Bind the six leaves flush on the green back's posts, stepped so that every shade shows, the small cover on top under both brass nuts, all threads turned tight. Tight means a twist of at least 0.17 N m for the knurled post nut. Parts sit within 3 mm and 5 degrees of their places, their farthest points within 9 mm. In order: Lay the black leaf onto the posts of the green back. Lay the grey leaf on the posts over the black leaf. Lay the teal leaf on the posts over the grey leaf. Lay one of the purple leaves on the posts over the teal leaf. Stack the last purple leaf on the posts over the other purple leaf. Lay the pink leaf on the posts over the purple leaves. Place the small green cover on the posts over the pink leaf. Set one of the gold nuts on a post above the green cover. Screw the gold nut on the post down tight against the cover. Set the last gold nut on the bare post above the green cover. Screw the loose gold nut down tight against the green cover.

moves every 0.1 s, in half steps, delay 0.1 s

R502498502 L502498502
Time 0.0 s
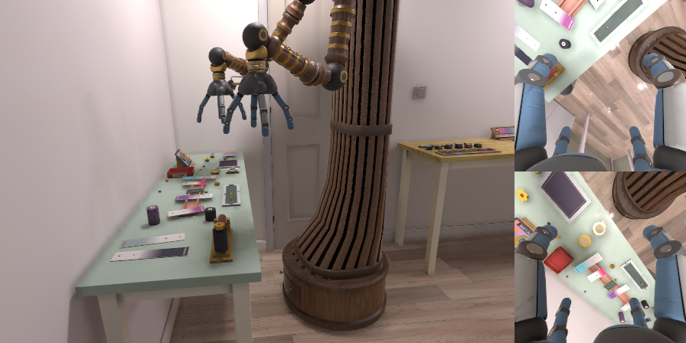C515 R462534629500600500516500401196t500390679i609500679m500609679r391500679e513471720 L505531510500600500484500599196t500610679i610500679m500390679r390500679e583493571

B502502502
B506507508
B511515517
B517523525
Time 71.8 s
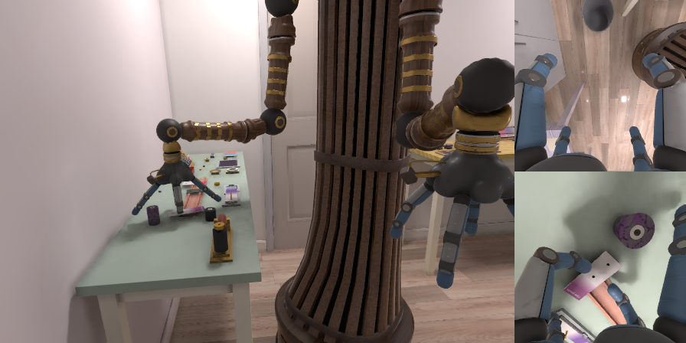C515 R430603507501600500469500595048t500466663i646500658m500534663r355500659e520533559 L591571372500600500427500568196t500610679i610500679m500390679r390500679e615532468

hold
hold
hold
R501506501t500505499m500496499
R500512500
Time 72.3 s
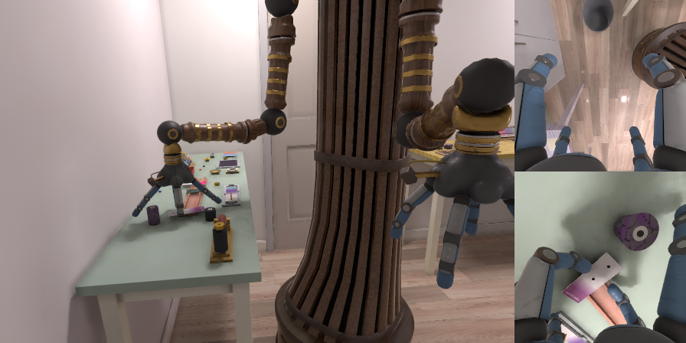C515 R430603507500600500469500595048t500466663i646500658m500534663r355500659e520533559 L591571372500600500427500568196t500610679i610500679m500390679r390500679e615532468

R500508500m500495500
R501502501t500501500m500495500
Rt500496501m500499499
Rt500498500i496500504m500496497r501500501
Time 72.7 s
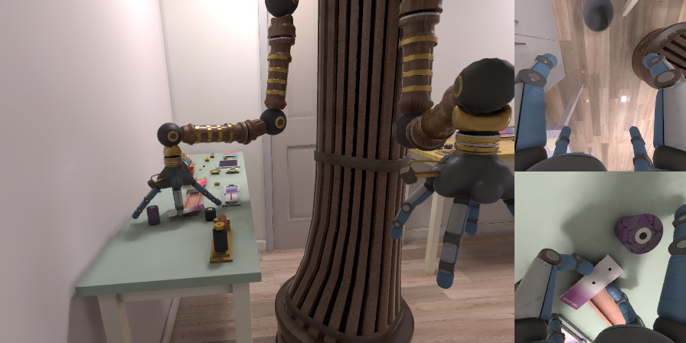C515 R430605507500600500469500595040t500470663i646500658m500529664r355500659e520533559 L591571372500600500427500568196t500610679i610500679m500390679r390500679e615532468

Rt500499499i492500506m500497497r504500504
Rt500503498m500495498r506500505
Ri492500506m500496499r506500505
Rt500503499i493500505r506500504
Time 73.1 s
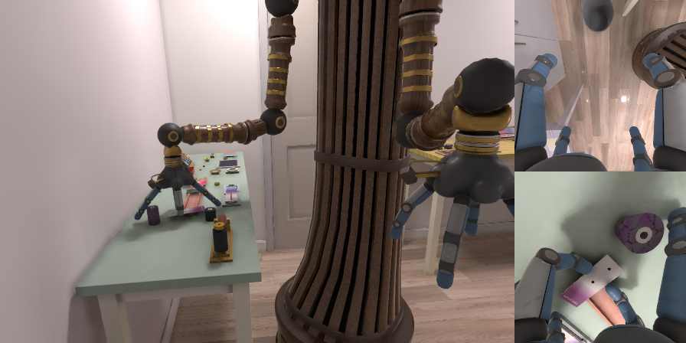C515 R430605507500600500468500595040t500468662i639500663m500528661r359500662e520533559 L591571372500600500427500568196t500610679i610500679m500390679r390500679e615532468

Rt500502500m500497499r505500503
Ri493500505r503500502
Rt500501500i497500502r505500503
R501496501i499500500m500498499r503500502
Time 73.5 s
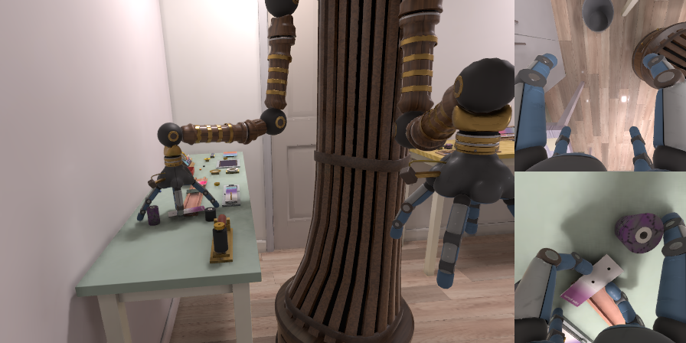C515 R430605507500600500468500595039t500469662i632500668m500527662r366500667e520533559 L591571372500600500427500568196t500610679i610500679m500390679r390500679e615532468

R501490501i502500499r501500501
R500484500i504500498r498500499
R499480501
R500478503i502500498r498500499
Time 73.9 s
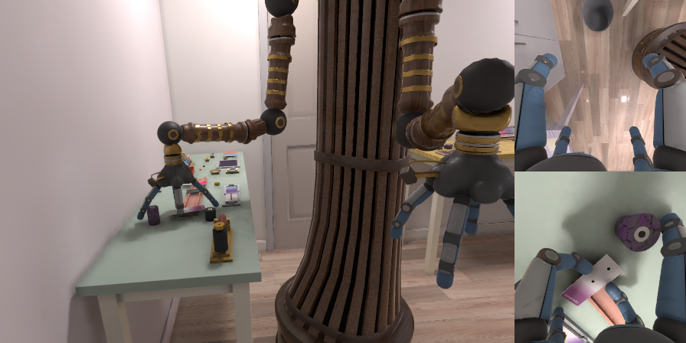C515 R430603507500600500468500595039t500469663i633500668m500527662r367500668e520533559 L591571372500600500427500568196t500610679i610500679m500390679r390500679e615532468

R501480501500502500500r498500498
R501482501i502500498
R500486500r498500498
Rr498500499
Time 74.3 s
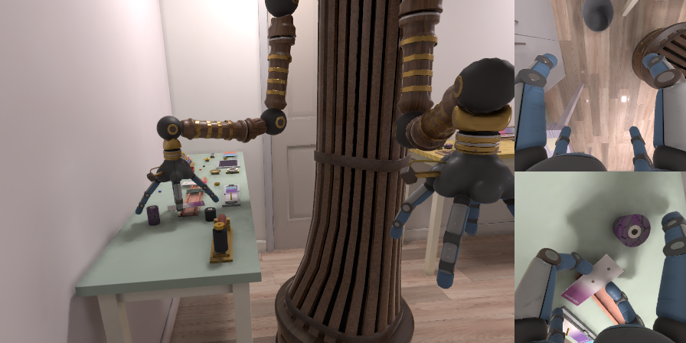C515 R430598507500600500469500595039t500469663i635500666m500527662r365500666e520533559 L591571372500600500427500568196t500610679i610500679m500390679r390500679e615532468

R501498501
hold
hold
R500490503i501500500r499500499
R503478503
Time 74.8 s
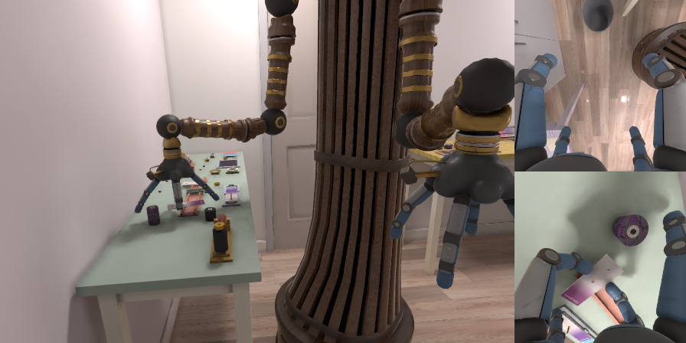C515 R430598507500600500469500595039t500469663i635500666m500527662r363500666e520533559 L591571372500600500427500568196t500610679i610500679m500390679r390500679e615532468

R508460506500494500500
R517448511500486500500r501500500
R531454523500474500500
R545470534501462499500
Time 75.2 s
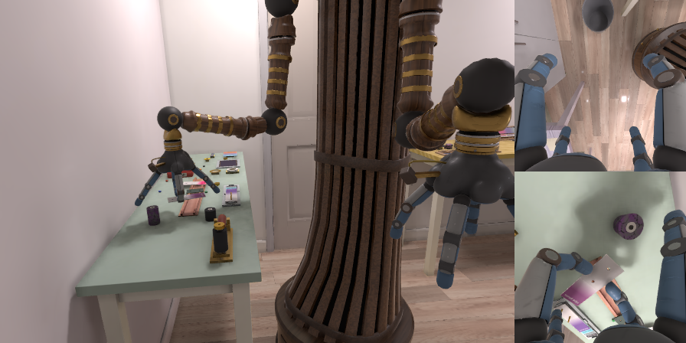C515 R433589508500600500462500592039t500469663i636500666m500527662r364500665e523533562 L591571372500600500427500568196t500610679i610500679m500390679r390500679e615532468

R556484540501452499500
R563496544500446500500
R568500548500444500500
R569500547500442497500e542496571
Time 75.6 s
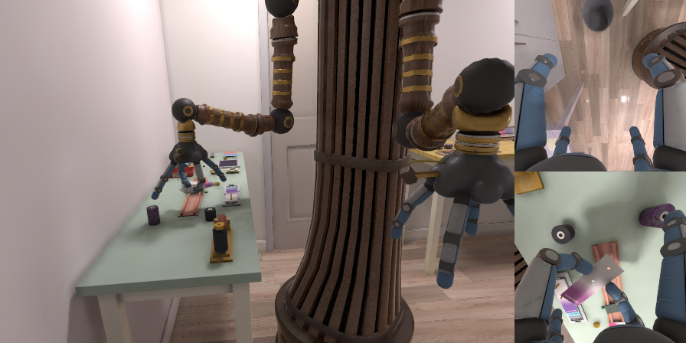C515 R446586517499600500430499572039t500469663i636500666m500527662r364500665e534534576 L591571372500600500427500568196t500610679i610500679m500390679r390500679e615532468

R568500546500442497500
R565502546501444499500
R563506547501446499500
R565512546501446499500
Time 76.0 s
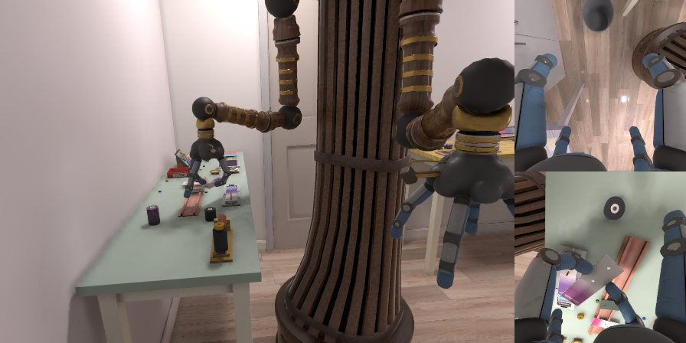C515 R459586526499600500408499539039t500469663i636500666m500527662r364500665e541532589 L591571372500600500427500568196t500610679i610500679m500390679r390500679e615533468

R559524543500450500500
R551536534499458499500
R537542526500470497500
R521542516500482500500e503488531
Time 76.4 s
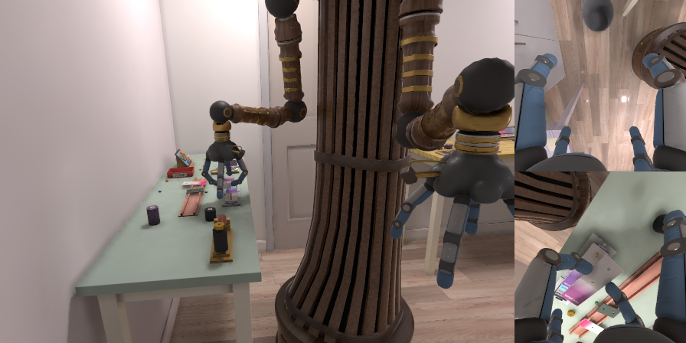C515 R473592536500600501400500499039t500469663i636500666m500527662r364500665e549526607 L591571372500600500427500568196t500610679i610500679m500390679r390500679e615532468

R510532507500492500500e498492518
R503518503
hold
R501500501
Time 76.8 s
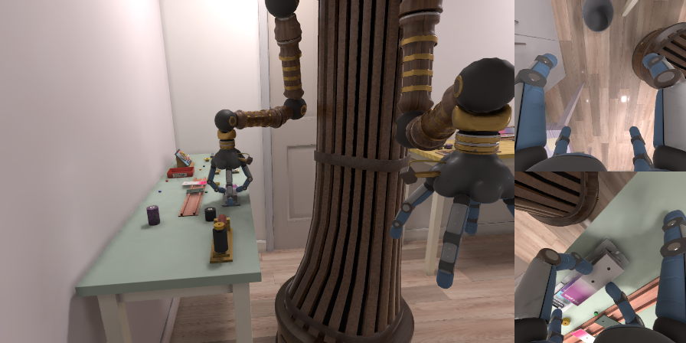C515 R474599537500600501400500493039t500469663i636500666m500527662r364500665e549525609 L591571372500600500427500568196t500610679i610500679m500390679r390500679e615532468

hold
hold
R499502501
R499504501
R499504501
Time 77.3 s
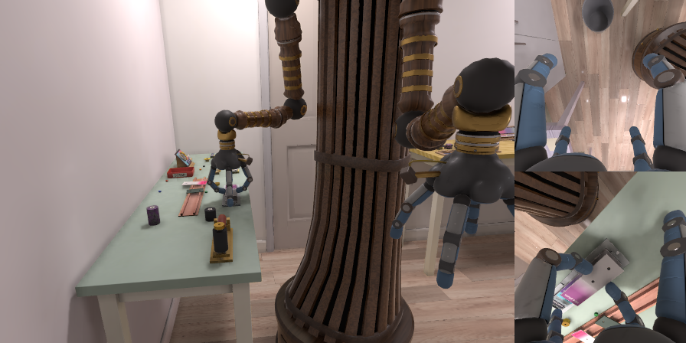C515 R474599537500600501400500493039t500469663i636500666m500527662r364500665e549525609 L591571372500600500427500568196t500610679i610500679m500390679r390500679e615532468

R501504501i501500499r499500500
hold
R504504501
R503508500
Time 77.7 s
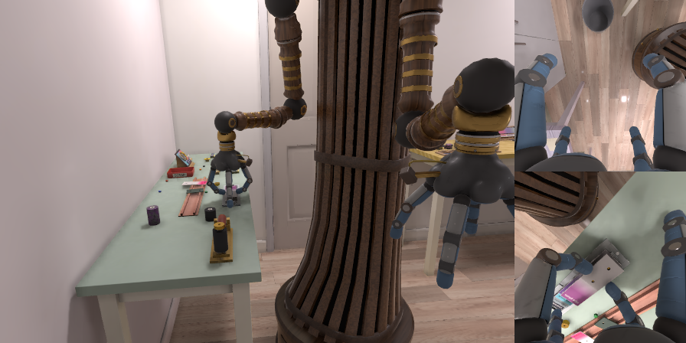C515 R474600537500600501400500493039t500469663i637500665m500527662r363500665e549525609 L591571372500600500427500568196t500610679i610500679m500390679r390500679e615532468

R501510501
R500510503
R499508504
R499506501
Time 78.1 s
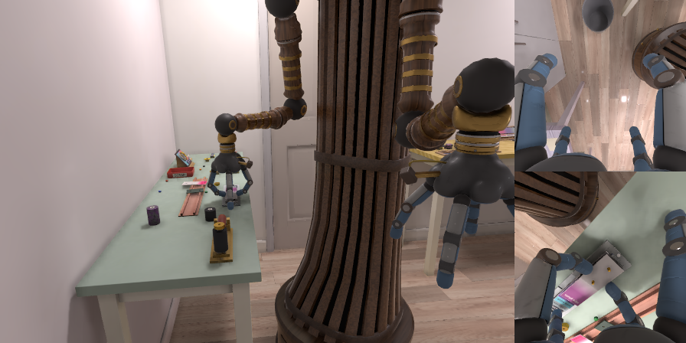C515 R474602537500600501400500493039t500469663i637500665m500527662r363500665e549525609 L591571372500600500427500568196t500610679i610500679m500390679r390500679e615532468

R501504499
hold
R501504501
R503502503
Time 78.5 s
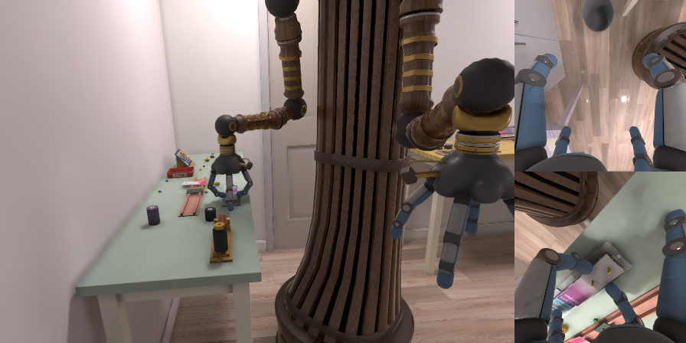C515 R474603537500600501400500493039t500469663i637500665m500527662r363500665e549525609 L591571372500600500427500568196t500610679i610500679m500390679r390500679e615532468

R501502504
hold
R500500500
R500500500
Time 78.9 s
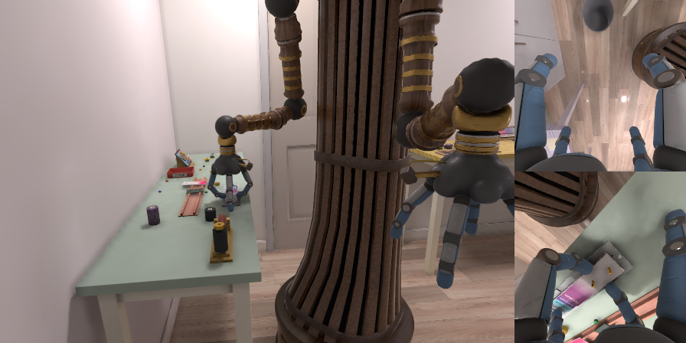C515 R474604537500600501400500493039t500469663i637500665m500527662r363500665e549525609 L591571372500600500427500568196t500610679i610500679m500390679r390500679e615532468

hold
hold
Rt500501500m500499500
Rt500500501m500499500
Rt500499500m500501500
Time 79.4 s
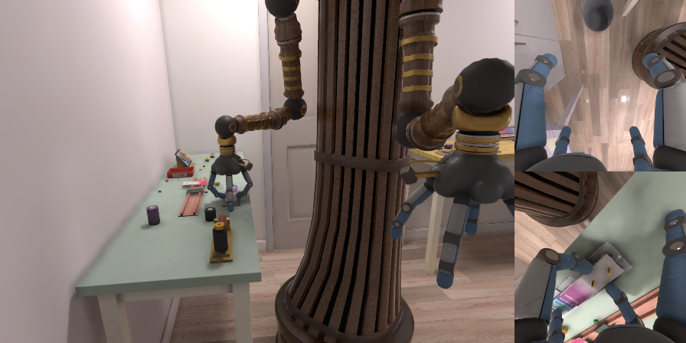C515 R474604537500600501400500493039t500469663i637500665m500527662r363500665e549525609 L591571372500600500427500568196t500610679i610500679m500390679r390500679e615532468

Rt500498500m500502500
Rt500497501m500503500
Rt500496502m500504500
R501500501
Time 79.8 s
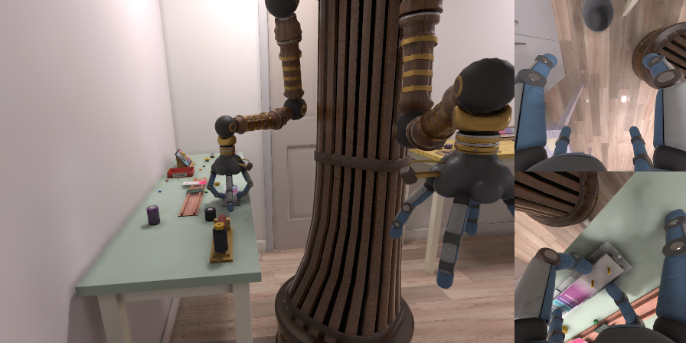C515 R474604537500600501400500493042t500467663i637500665m500529662r363500665e549525609 L591571372500600500427500568196t500610679i610500679m500390679r390500679e615532468

Rt500498501i502500498m500503501r498500498
R501494501t500501499i505500496m500503501r494500496
R501486501t500501499i507500495r493500494
R497474506500504500500i506500495r494500495
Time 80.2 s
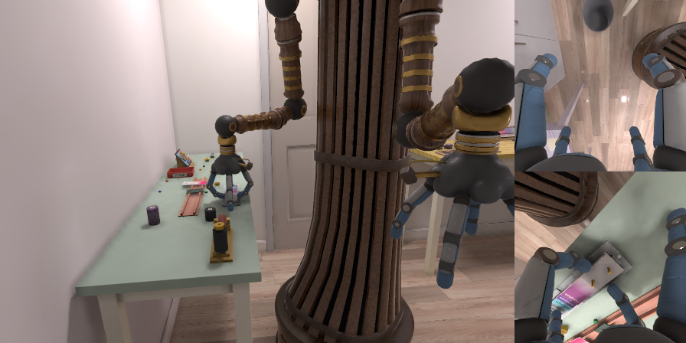C515 R474602537500600501400500493048t500466663i642500661m500533663r359500661e549525609 L591571372500600500427500568196t500610679i610500679m500390679r390500679e615532468

R490462513500510500500i504500497r496500497
R480460525500522500500
R469470542500536500500r499500499
R456482555500546500500
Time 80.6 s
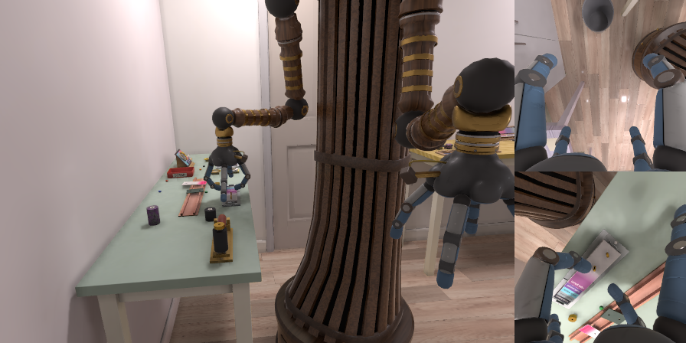C515 R470595542500600501401500510049t500466663i646500658m500534663r354500658e551525607 L591571372500600500427500568196t500610679i610500679m500390679r390500679e615532468

R446494565500554500500
R443500570500560500500r497500497e502512470
R444500572500562500500r495500496
R444498572501562501500
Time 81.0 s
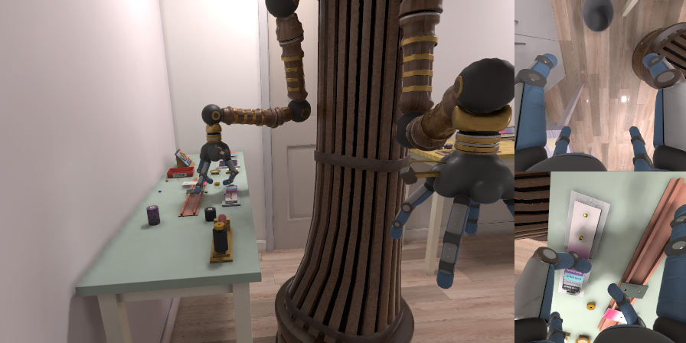C515 R458594557501600500415501553049t500466663i646500658m500534663r357500660e552527600 L591571372500600500427500568196t500610679i610500679m500390679r390500679e615533468

R443498570501560501500r497500497
R443500570501560501500
R443500570501560501500
R444500572501560501500
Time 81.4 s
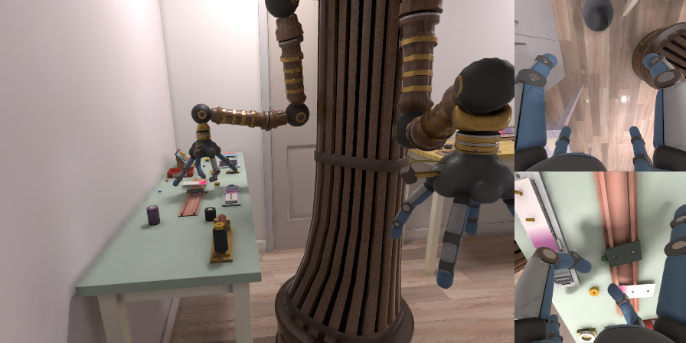C515 R445594573501600499449501586049t500466663i646500658m500534663r354500657e547531589 L591571372500600500427500568196t500610679i610500679m500390679r390500679e615533468

R444500572501560501500
R446506568501556501500
R452516559501550501500
R463526545504540501500
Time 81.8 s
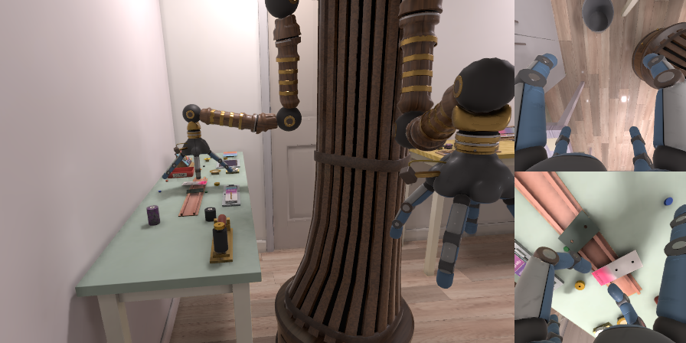C515 R433596588501600499490501600049t500466663i646500658m500534663r354500657e536533579 L591571372500600500427500568196t500610679i610500679m500390679r390500679e615533468

R477534528504526501500
R490532516501512501500
R497522506
R500512500501500501500
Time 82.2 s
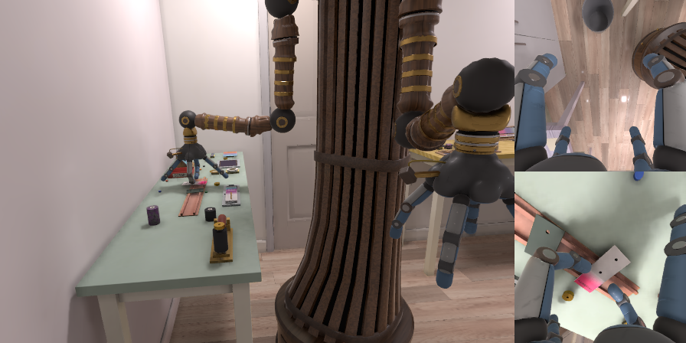C515 R429603592501600499503500600049t500466663i646500658m500534663r354500657e532534576 L591571372500600500427500568196t500610679i610500679m500390679r390500679e615533468

hold
hold
hold
R501498501
R501500501t500503500m500497500
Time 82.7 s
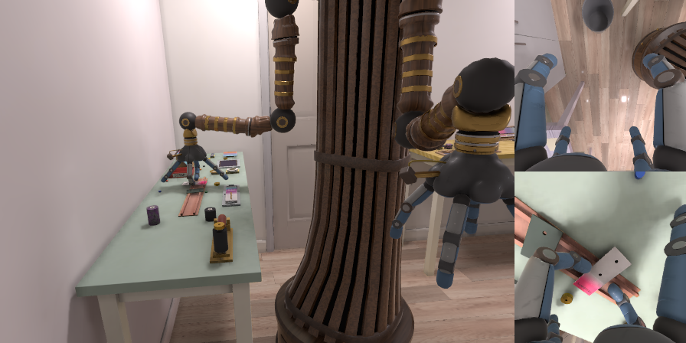C515 R429603592500600500503500600049t500466663i646500658m500534663r354500657e532534576 L591571372500600500427500568196t500610679i610500679m500390679r390500679e615533468

R503506503t500505500m500495500
R503510503500502500500
R501508501m500494500
Rm500495500
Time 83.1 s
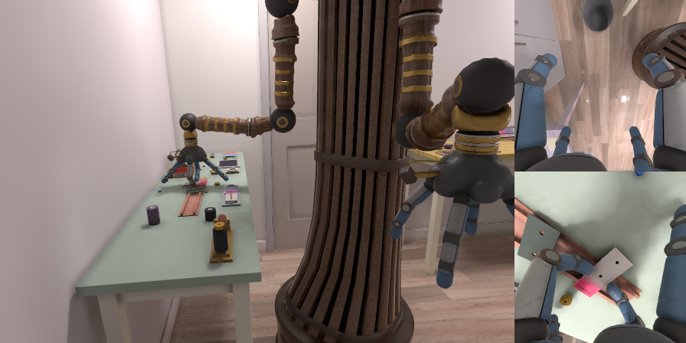C515 R429605592500600500504500600039t500471663i646500658m500529663r354500657e532534576 L591571372500600500427500568196t500610679i610500679m500390679r390500679e615532468

R501502501t500496501m500498499r501500501
Rt500499499i497500502m500496496r506500505
Ri494500505m500496497r507500506
Rt500502499i492500506m500495498r508500506
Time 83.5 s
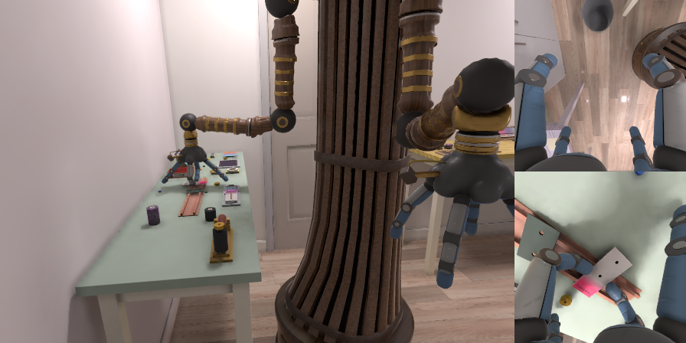C515 R429605592500600500504500600039t500469662i643500660m500528662r357500660e532534576 L591571372500600500427500568196t500610679i610500679m500390679r390500679e615533468

Ri492500506r508500506
Ri492500506r508500506
Ri492500505m500496499r507500505
R501496501i493500504r506500504
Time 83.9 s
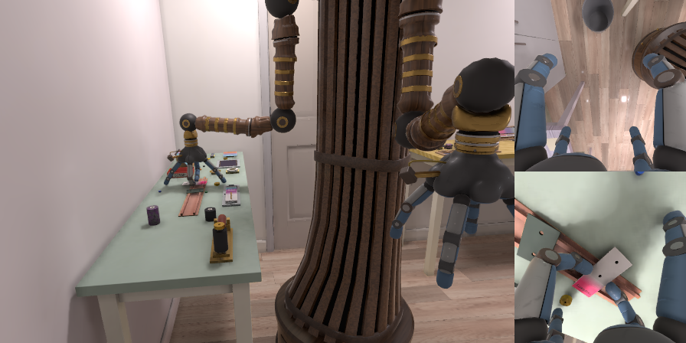C515 R429605592500600500504500600039t500469662i633500668m500527663r367500668e532534576 L591571372500600500427500568196t500610679i610500679m500390679r390500679e615533468

R503490500i497500502r503500502
R507482496500494500500t500502499i501500500r500501500
R514474486500484500500i503500499m500497498r498500499
R527462470500472500500i503500498r497500498
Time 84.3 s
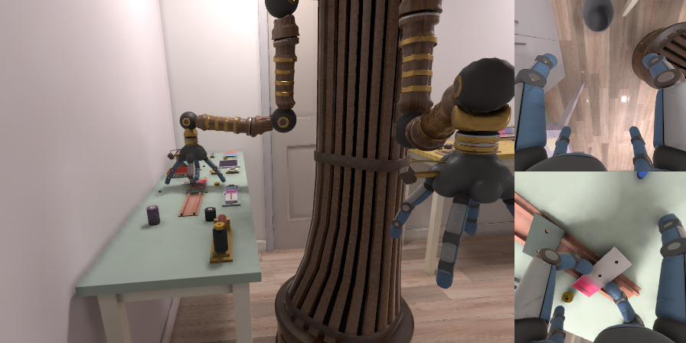C515 R431601590500600500498500600039t500468663i631500669m500527663r369500669e534534577 L591571372500600500427500568196t500610679i610500679m500390679r390500679e615533468

R543454458500460500500t500501499i503500498r497500498
R551462447500448500500r497500498e549490547
R556478440499440499500i502500498m500498499
R560490435499438499500
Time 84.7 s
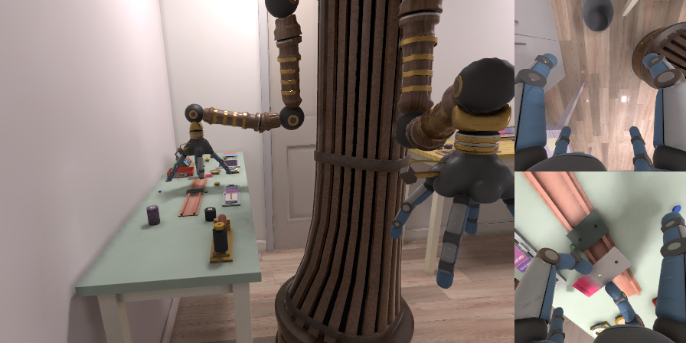C515 R441593579500600501461499592039t500468663i634500667m500527663r366500667e544532587 L591571372500600500427500568196t500610679i610500679m500390679r390500679e615532468

R561498437499438499500i502500499r498500499
R558500437499438499500t500502499
R558500437499438499500r499500499
R558500437499440499500i500500499r498500498
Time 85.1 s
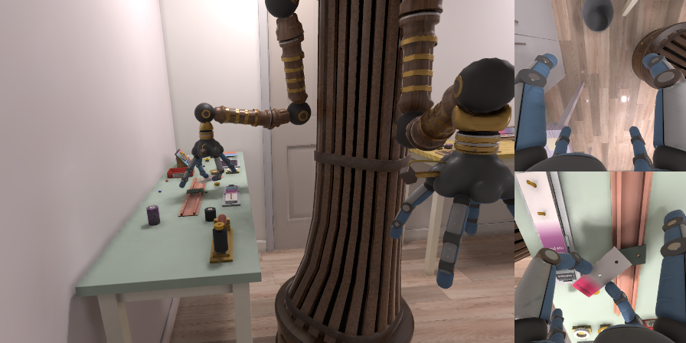C515 R454593564499600501423499563039t500468663i637500666m500527663r364500666e552528598 L591571372500600500427500568196t500610679i610500679m500390679r390500679e615532468

R558500437499440499500i502500498e507484547
R558500437497438497500i501500499r500500499e498486547
R557500438497440497500
R553504445499446499500
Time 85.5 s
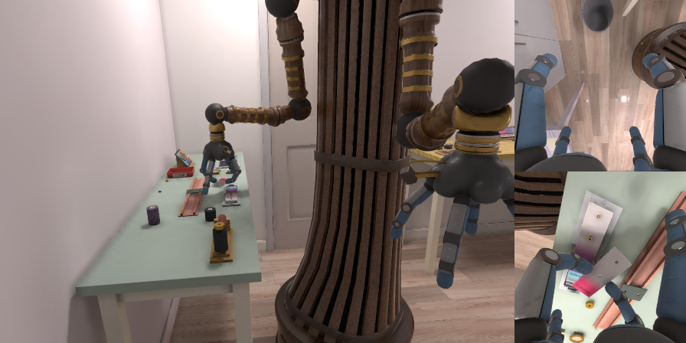C515 R467593550500600501402500521039t500468662i637500665m500527663r364500665e553525608 L591571372500600500427500568196t500610679i610500679m500390679r390500679e615533468

R543508452499454499500
R531518466499468499500
R520524480499482499500
R510520493499492499500
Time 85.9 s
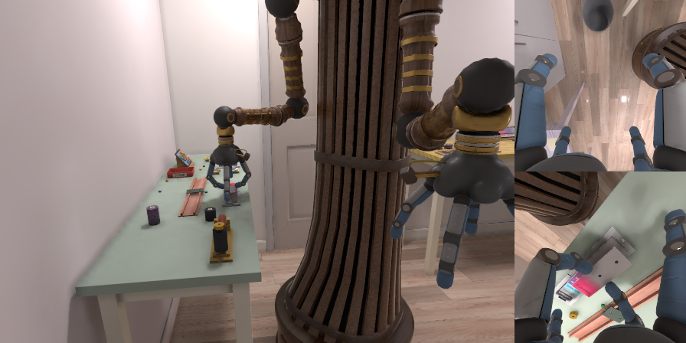C515 R474597542500600501400500495039t500468662i637500665m500527663r364500665e551524611 L591571372500600500427500568196t500610679i610500679m500390679r390500679e615533468

R503512500
R501504501499500501500
R500500500
hold
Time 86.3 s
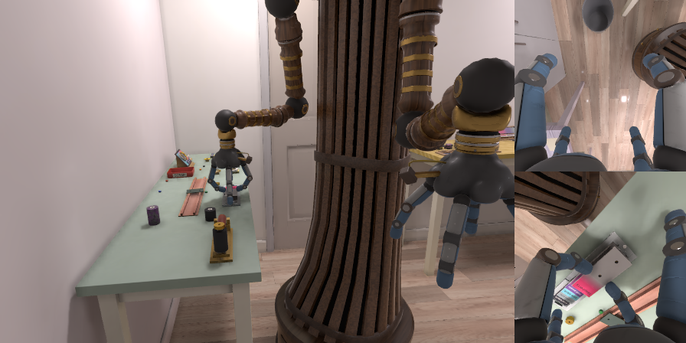C515 R474599541500600500400500494039t500468662i637500665m500527663r364500665e551523612 L591571372500600500427500568196t500610679i610500679m500390679r390500679e615532468

hold
R500500503
R499502501
R499504501
R499504501r499500500
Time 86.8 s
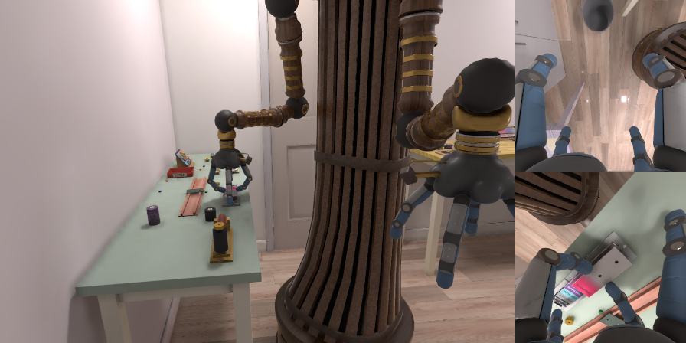C515 R474599541500600500400500494039t500468662i637500665m500527663r364500665e551524611 L591571372500600500427500568196t500610679i610500679m500390679r390500679e615533468

R501504501
R504502501
R503508500
R500512500
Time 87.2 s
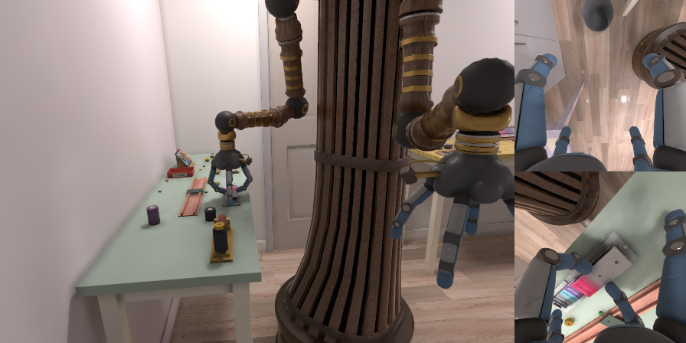C515 R474600541500600500400500494039t500468662i637500665m500527663r363500665e551524611 L591571372500600500427500568196t500610679i610500679m500390679r390500679e615533468

R500510503
R500508503
R501506501
hold
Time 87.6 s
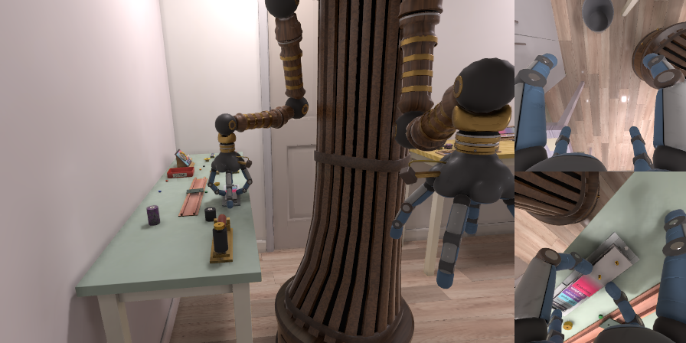C515 R474602541500600500400500494039t500468662i637500665m500527663r363500665e551524611 L591571372500600500427500568196t500610679i610500679m500390679r390500679e615532468

R503504500
hold
R501504501
hold
hold
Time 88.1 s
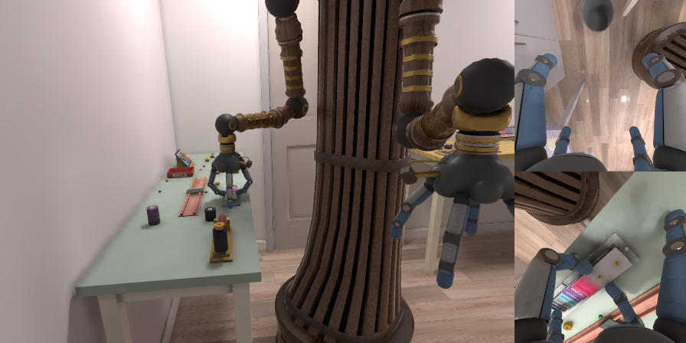C515 R474602541500600500400500494039t500469662i637500665m500527663r363500665e551524611 L591571372500600500427500568196t500610679i610500679m500390679r390500679e615532468

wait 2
R501498501
R501494501
R501492501
R501492501
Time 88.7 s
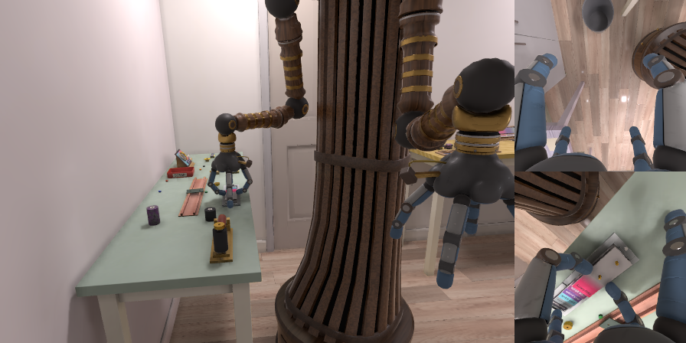C515 R474602541500600500400500494039t500469662i637500665m500527663r363500665e551524611 L591571372500600500427500568196t500610679i610500679m500390679r390500679e615533468

hold
hold
R501502501
R501504501
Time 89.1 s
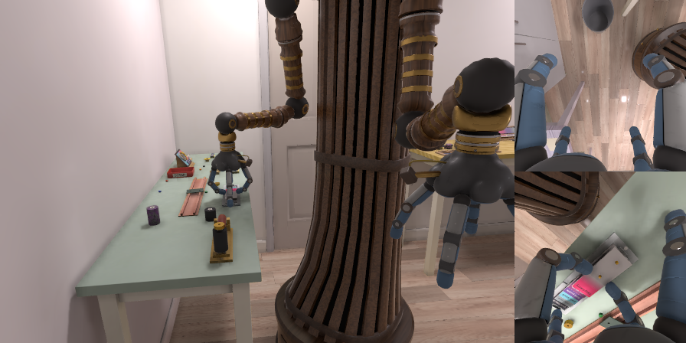C515 R474601541500600500400500494039t500469662i637500665m500527663r363500665e551524611 L591571372500600500427500568196t500610679i610500679m500390679r390500679e615533468

R500506500
R499506501
hold
R500502500
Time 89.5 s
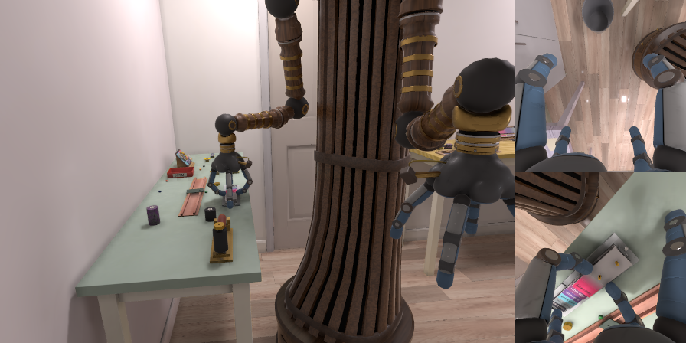C515 R474603541500600500400500494039t500469662i637500665m500527663r363500665e551524611 L591571372500600500427500568196t500610679i610500679m500390679r390500679e615533468

R503502500
R504502501
hold
R501500504
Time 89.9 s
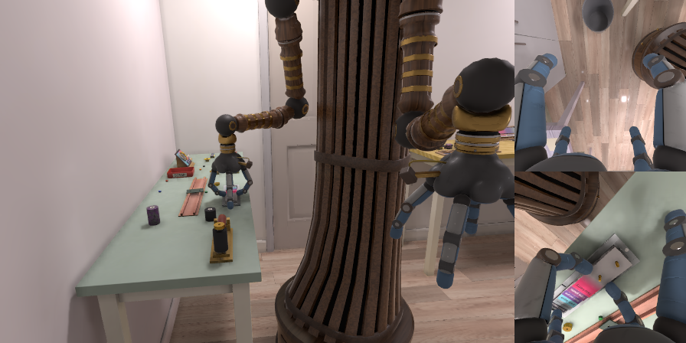C515 R474603541500600500400500494039t500469662i637500665m500527663r363500665e551524611 L591571372500600500427500568196t500610679i610500679m500390679r390500679e615532468

R500500503
hold
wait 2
Rt500501500m500499499
Rt500501500m500499500
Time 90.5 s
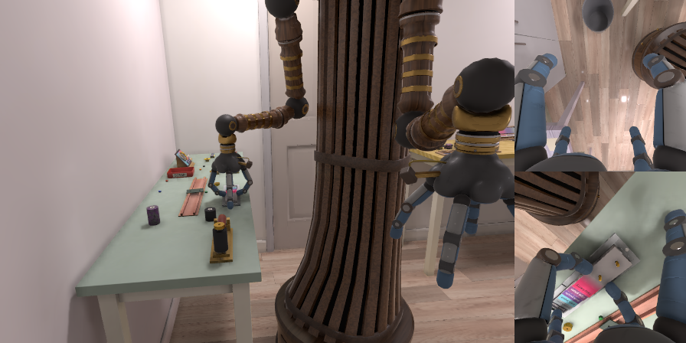C515 R474603541500600500400500494039t500469662i637500665m500527663r363500665e551524611 L591571372500600500427500568196t500610679i610500679m500390679r390500679e615533468

Rt500499500m500501500
Rt500498500m500502500
Rt500497501m500503500
Rt500497502i501500500m500504500r499500500
